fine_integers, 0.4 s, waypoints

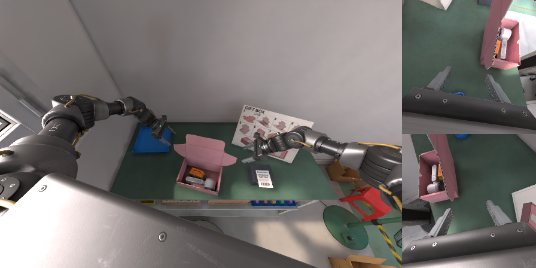R 566 -104 963, -3 62 -79, 100 4 0, 78. L 548 344 964, 3 -62 -79, -100 -4 0, 78. Base. Camera 123 22 1626, 60 18 -78, 29 -96 0
56604,-10366,96325,-17944,-18700,-6141,7828,54821,34361,96421,18848,-18031,6501,7756,0,0,0

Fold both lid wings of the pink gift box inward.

56628,-7272,96373,-18099,-18639,-6145,7828,54458,31850,96369,18927,-18022,6449,7756,1,2,-6
